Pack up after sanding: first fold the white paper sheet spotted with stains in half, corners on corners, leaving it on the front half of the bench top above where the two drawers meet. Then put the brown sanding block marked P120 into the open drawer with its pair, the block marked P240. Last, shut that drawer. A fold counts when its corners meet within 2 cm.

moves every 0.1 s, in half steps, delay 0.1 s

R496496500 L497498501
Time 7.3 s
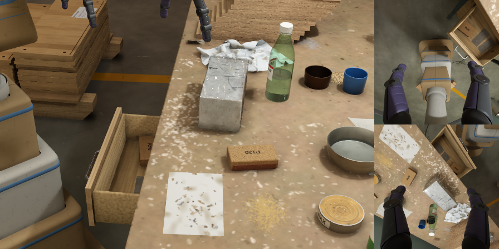C534 R501622524500600500438500578126t500426646i500574647e476532478 L431645589500600500562500422126t500575646i500426647e401558629

R496502500 L496504500
R497516501e497512510 L496516500e502526501
R497534501e493526512 L496534500e503546502
R497546501e494538510 L497546501e503558502
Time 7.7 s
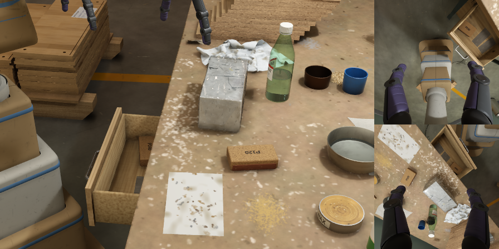C534 R501625524500600500438500578126t500426646i500574647e475533478 L431648589500600500562500422126t500575646i500426647e401560629

R496550500e500542509 L497550501e504558500
R496550500e501542507 L497550501e504556500
R497540498e499538506 L496542500e503550502
R497524501e493532505 L496526500e502540501
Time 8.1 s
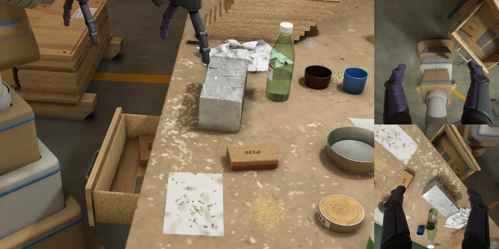C534 R501636524499600500438500578126t500426646i500574647e475541480 L431659589499600500562500422126t500575646i500426647e402572630

Re495516504 Le500522500
hold
hold
hold
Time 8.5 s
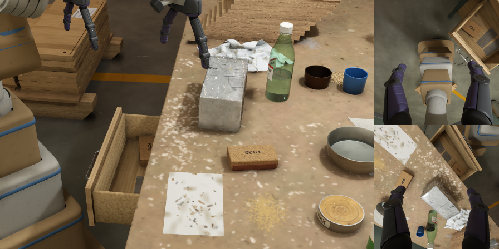C534 R501638524500600500438500578126t500426646i500574647e473545480 L431661589500600500562500422126t500575646i500426647e402577630

hold
hold
R501496494501502498500
R512490484500506496500 L497498501
R524484470502512492500
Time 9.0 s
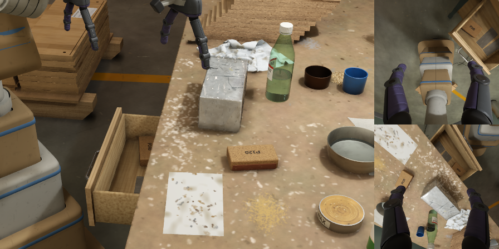C534 R501638524500600500438500579126t500426646i500574647e473545479 L431662589500600500562500422126t500575646i500426647e402577630

R533480454502518488500e485496471
R540476438503524486500e477496459
R544474422504528484500e475500451
R545476408504532484500e474510441
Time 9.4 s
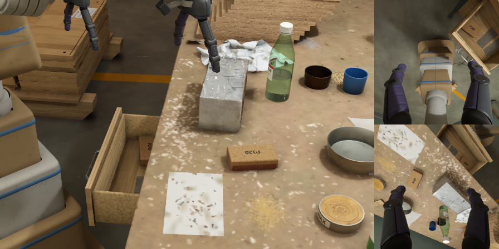C534 R509635514507600502449502586126t500426646i500574647e470545472 L431662589500600500562500422126t500575646i500426647e402577630

R541482395506536485500e472516436
R534490384505540487500e469524429
R525502379506540490500e469534429
R512518382507538492500
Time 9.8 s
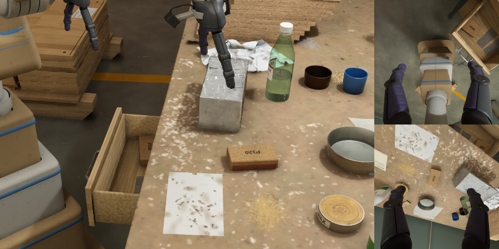C534 R518632493518598504472501596126t500426646i500574647e463548457 L431662589500600500562500422126t500575646i500426647e402577630

R501536385506538497500
R488552396506536501500e481564436
R479568412507532504500e487576442
R473580434505524507500e494580453
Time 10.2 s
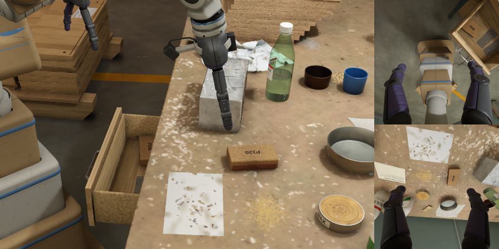C534 R519639469521598505498495600126t500426646i500574647e456559443 L431662589500600500562500422126t500575646i500426647e402577630

R471586454503518511500e506578469
R469586473502512513500e513578477
R471582490501508514500e519574488
R474576501499502513500e522572494
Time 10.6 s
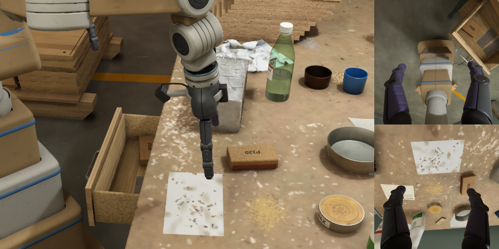C534 R514657459515599507513491599126t500426646i500574647e455575434 L431662589500600500562500422126t500575646i500426647e402577630

R477566508498498512500e526562503
R483554513496494511500e529548510
R487544515495492509500e531544515
R491534516494492506500e528536516
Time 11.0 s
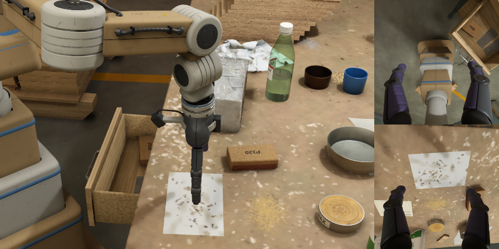C534 R510673460505600506513493599126t500426646i500574647e460588434 L431662589500600500562500422126t500575646i500426647e402577630

R493526512493492505500e526524515
R495518509494494503500e522516515
R496510507495494502500e516512512
R497504505497496501500e513510510
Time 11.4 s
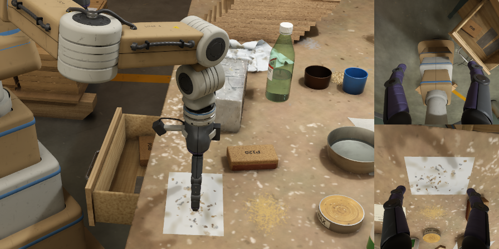C534 R509679463501600502507498600126t500426646i500574647e464593437 L431662589500600500562500422126t500575646i500426647e402577630

hold
R497498501
hold
hold
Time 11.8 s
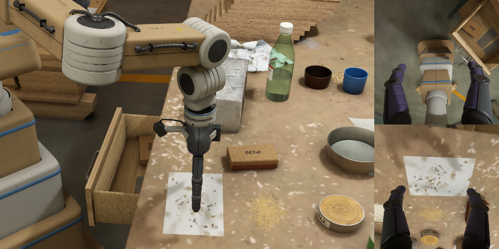C534 R509680463500600500505500600126t500426646i500574647e465594438 L431662589500600500562500422126t500575646i500426647e402577630

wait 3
R495494502
hold
R496494500
hold
hold
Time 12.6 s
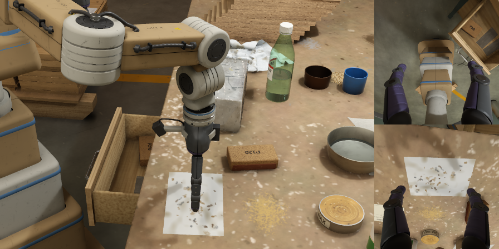C534 R508680463500600500505500600126t500426646i500574647e465594437 L431662589500600500562500422126t500575646i500426647e402577630

R495512504499498502500t500505500i500495500
R494528506
R494538506t500505500
R495542509t500504500i500496500
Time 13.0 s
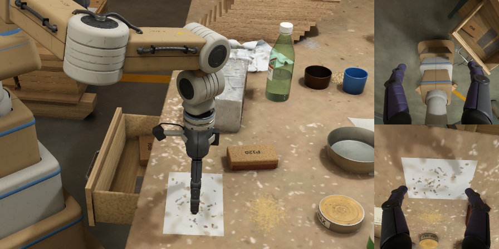C534 R508684464499600500504500600122t500430646i500569647e466594438 L431662589500600500562500422126t500575646i500426647e402577630

R496538507499498497500t500502500i500499500
R495530504t500505501i500490502
R496524502t500501500i500499500
R496518502t500505502i500490502
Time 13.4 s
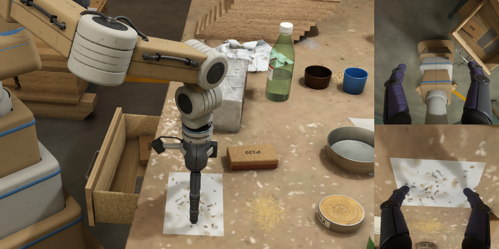C534 R508693465500600499504501600113t500434647i500564648e468596440 L431662589500600500562500422126t500575646i500426647e402577630

R497508501500500500500t500498499i500503499
Rt500499499i500503499
hold
Rt500499499i500504499
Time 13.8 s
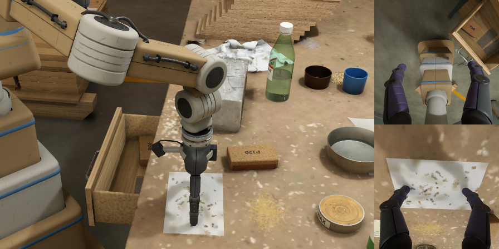C534 R508694465500600501504499600112t500435646i500563647e469596440 L431662589500600500562500422126t500575646i500426647e402577630

Rt500506499i500496499
R496502500t500512500i500489500
Rt500512500i500488500
Rt500511501i500486501
Rt500508501i500487501
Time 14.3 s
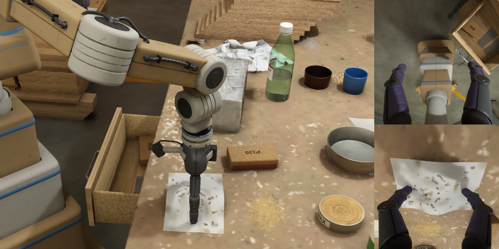C534 R508694465500600500504500600102t500442645i500560646e469596440 L431662589500600500562500422126t500575646i500426647e402577630

Ri500492501
Rt500506500i500493501
Rt500506500i500493501
Rt500501500
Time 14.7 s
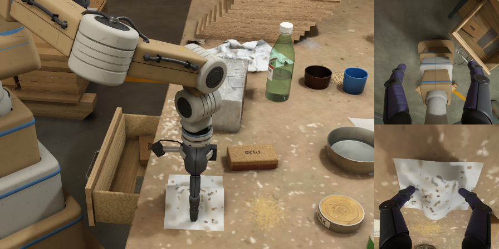C534 R508694465500600500503500600091t500447646i500555646e469596440 L431662589500600500562500422126t500575646i500426647e402577630

Rt500501500
Rt500502500i500493501
Ri500493501
Rt500503500
Rt500500501i500494501
Rt500504501i500489501
Rt500507501i500484501
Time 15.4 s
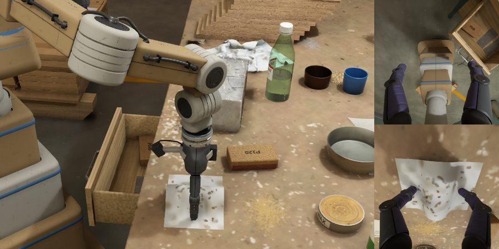C534 R508694465500600500503500600088t500449646i500554646e469596440 L431662589500600500562500422126t500575646i500426647e402577630

Rt500507500
Rt500508500i500486501
Rt500507500i500488500
Ri500490500
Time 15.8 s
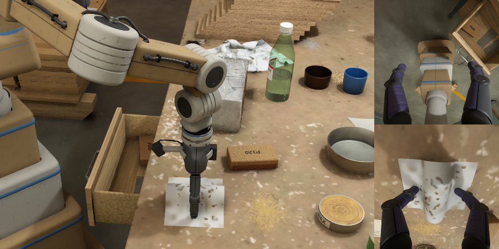C534 R508694465500600500503500600074t500455646i500545646e469596440 L431662589500600500562500422126t500575646i500426647e402577630

Ri500494500
Rt500505499i500494500
R497498498t500509499i500489499
R497492498t500509499i500488499
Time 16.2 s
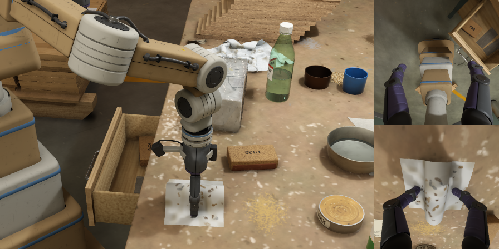C534 R508694465500600500503500600065t500458646i500540646e469596440 L431662589500600500562500422126t500575646i500426647e402577630

R497484498t500509499i500488499
R496480500t500509499i500490499
R496480502t500508499i500491499
R496480502t500507499i500492499
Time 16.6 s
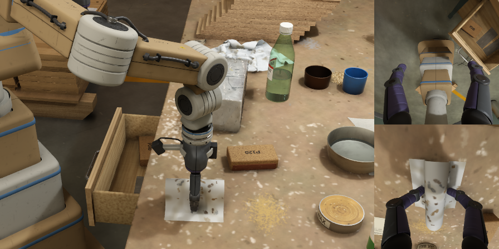C534 R508692465500600500504500600041t500469645i500527645e468596440 L432662589500600500562500422126t500575646i500426647e402577630

R497482501t500506499i500492499
R497484501t500506500
R497486501t500505500i500494499
R497486501t500505500i500495500
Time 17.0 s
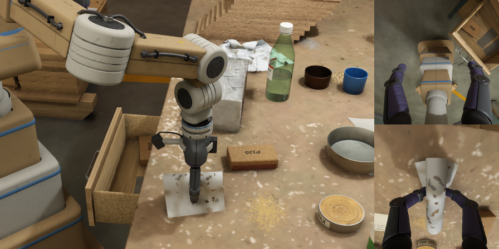C534 R508689465500600500504500600024t500477644i500518644e467595439 L431662589500600500562500422126t500575646i500426647e402577630

R497488501t500504500i500495500
R497490501t500504500i500496500
R497492501t500504499i500495499
Rt500504499i500495499
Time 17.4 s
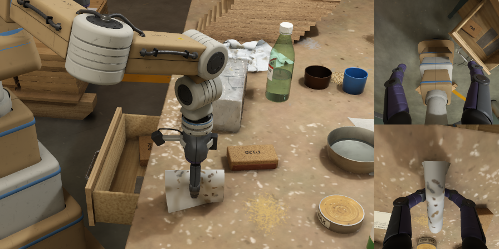C534 R507687465500600499504501600014t500483644i500513644e467595439 L431662589500600500562500422126t500575646i500426647e402577630

Rt500504499
Rt500503500i500497500
Rt500503500i500497500
Ri500497500
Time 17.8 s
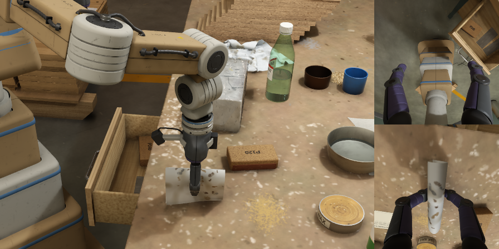C534 R508687465500600499504501600004t500488643i500509643e467595439 L431662589500600500562500422126t500575646i500426647e402577630

Rt500503500i500497499
Rt500503500i500497499
Ri500498500
Rt500501501i500499501
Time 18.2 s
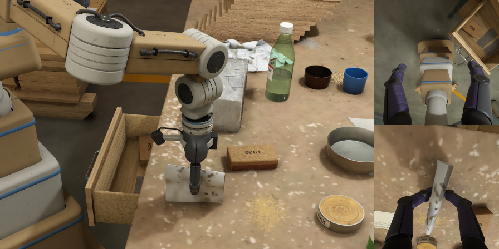C534 R508687465500600499504501600000t500490643i500507643e467595439 L431662589500600500562500422126t500575646i500426647e402577630

Rt500499501i500501501
Ri500502501
Rt500499501i500502501
Ri500502502
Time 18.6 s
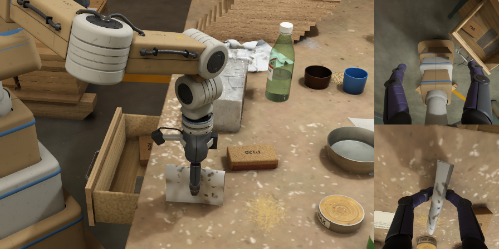C534 R508687465500600499504501600002t500489645i500508644e467595439 L431662589500600500562500422126t500575646i500426647e402577630

Rt500499501
Ri500502501
hold
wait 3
R498496499e503494502
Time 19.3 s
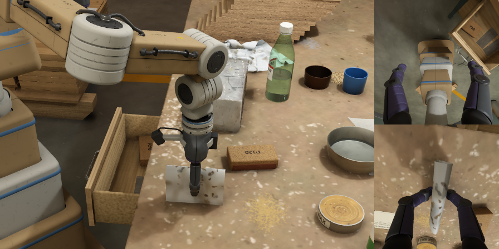C534 R508687465500600499504501600006t500488646i500511646e467595439 L431662589500600500562500422126t500575646i500426647e402577630

Re506488506 Le500498496
hold
Re504490505 Le500498496
hold
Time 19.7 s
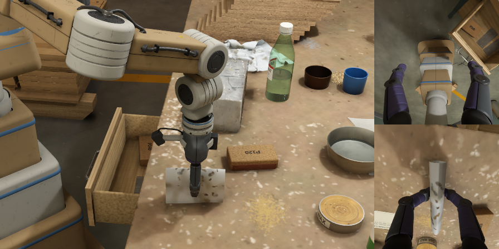C534 R508687465500600499504501600006t500488646i500511646e468593439 L431662589500600500562500422126t500575646i500426647e402577630

Re506488506 Le501500498
hold
Re505488507
Re507484508
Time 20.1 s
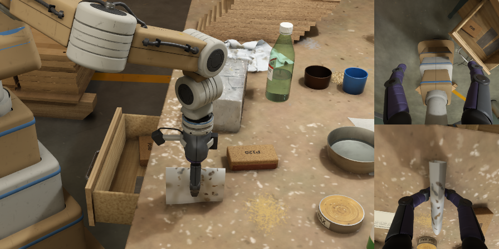C534 R508687465500600500504500600006t500488646i500511646e468590440 L431662589500600500562500422126t500575646i500426647e402577630

hold
Re508486509
Re508478509
Re511478513
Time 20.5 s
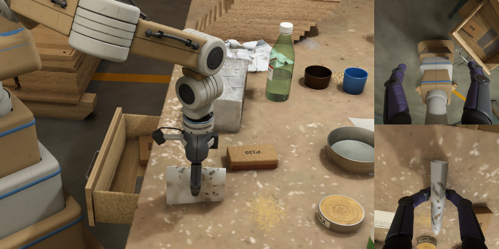C534 R508687465499600499504501600006t500488646i500511646e469587441 L431662589500600500562500422126t500575646i500426647e402577630

R497496501e512474516
Re515468522
Re514464524
Re517462530
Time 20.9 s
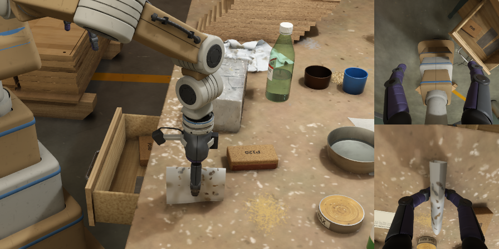C534 R508687465499600499504501600006t500488646i500511646e472580445 L431662589500600500562500422126t500575646i500426647e402577630

R496496502491500500500e522480531
R497498505477500501500
R498498503468500500500
R496496502465500501500
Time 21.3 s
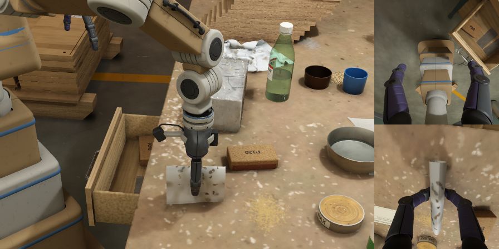C534 R508687465499599488504512599006t500488646i500511646e476576451 L431662589500600500562500422126t500575646i500426647e402577630

R497496505463500500500
R496498507465500501500
R496502507467500502500
R496502507472500500500
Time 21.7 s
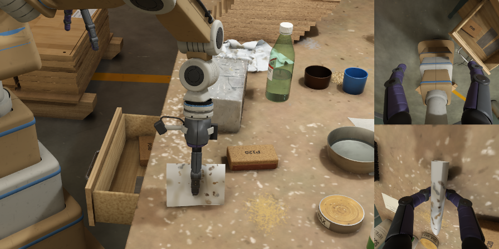C534 R508687465498593463504537593006t500488646i500511646e486577466 L431662589500600500562500422126t500575646i500426647e402577630

R496506507
R496510511502500501500
R498514512513500501500
R499514511519500499500
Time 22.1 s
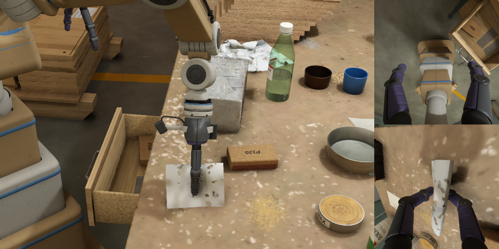C534 R508689467498590457503543590006t500488646i500511646e491579477 L431662589500600500562500422126t500575646i500426647e402577630

R498510508524500498500
R497506505529500498500
R498506503533500498500
R499506502538500498500
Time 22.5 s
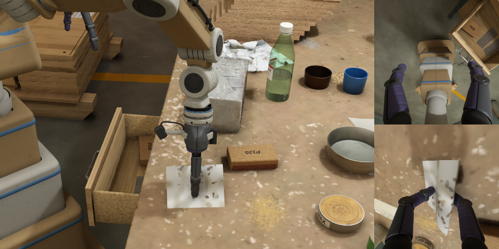C534 R508692470499597474504526597006t500488646i500511646e487580467 L431662589500600500562500422126t500575646i500426647e402577630

R497506501536500497500
R496506502535500499500e453526432
R495504504526500499500
R495504504
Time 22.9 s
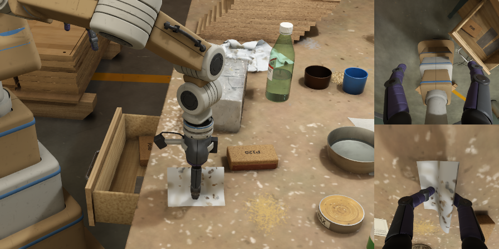C534 R508694471500600500504500600006t500488645i500511646e477585449 L431662589500600500562500422126t500575646i500426647e402577630

hold
R495504502502500501500
hold
hold
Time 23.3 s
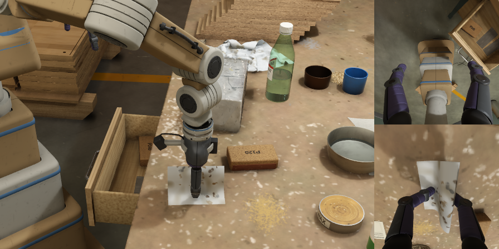C534 R508694471500600503504497600006t500489645i500511646e475585448 L431662589500600500562500422126t500575646i500426647e402577630

R495504513t500496502i500503501
R496502532t500484503i500515502
R494500538t500474502i500527501e506528501
R495500534504500500500t500474501i500528500
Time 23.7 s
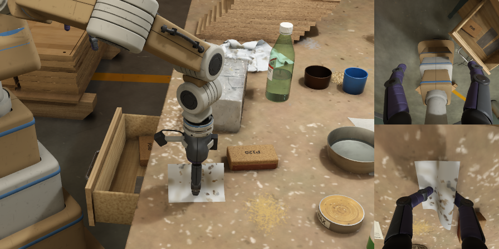C534 R508693475500600503504497600021t500481646i500518647e476586448 L431662589500600500562500422126t500575646i500426647e402577630

R496500516509500500500t500477499e495510493
R495498502516500500500t500481499e484498484
R494496494523500499500t500484498
R494492490532502500500t500488499
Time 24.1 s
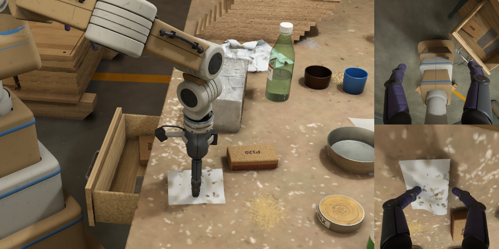C534 R508693480500599511503489599067t500458645i500541647e475588447 L431662589500600500562500422126t500575646i500426647e402577630

R496490486538502498500
R496490486539500499500
R496492486533500498500t500495501
R496498491521500500500t500496502
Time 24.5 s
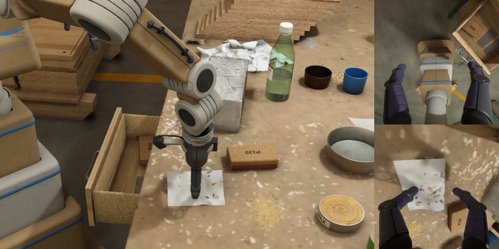C534 R508690478501594535503465594072t500453644i500542647e471580445 L431662589500600500562500422126t500575646i500426647e402577630

R496502495t500496502
Rt500496502
hold
R497506498t500508501i500491500
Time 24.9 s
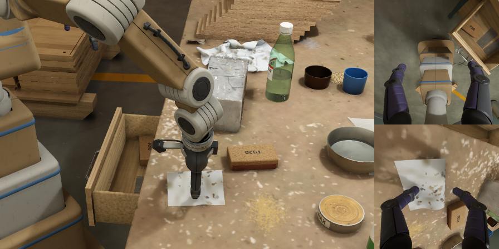C534 R508689478501592539503461592071t500455646i500542647e470580444 L431662589500600500562500422126t500575646i500426647e402577630

R497508494t500511501i500489500
R496510491t500511500i500495499
R494508490498502499500t500505500i500495500
R494508494491502500500t500501500i500496499
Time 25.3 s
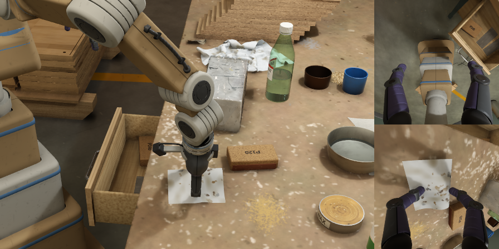C534 R508691476501592539503461592049t500468646i500534647e470580444 L431662589500600500562500422126t500575646i500426647e402577630

R496508500481500501500t500502500i500490499
R495508504474500501500t500498501i500499500
R496508507469500501500t500496501
R496508507469500503500t500495502
